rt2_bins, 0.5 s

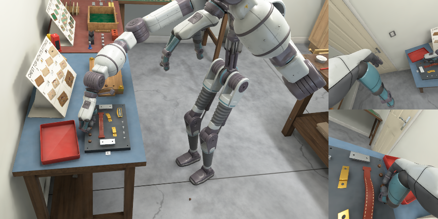R 861 21 823, 0 1 -100, 76 65 1, 1, tips 24 41 133, 27 70 135, 9 55 92. L 646 427 1415, 0 0 -100, -100 0 0, 119, tips 21 14 152, 30 -130 154, 6 -130 154. Base. Camera 1181 1108 1906, -45 -63 -64, -86 51 10

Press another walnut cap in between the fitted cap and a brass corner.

0 128 128 136 128 128 128 255 128 129 128 128 128 128 128 129 124 128 128 128 128 128 128 0 128 128 128 128 128 128 128 128 128 128 128 128
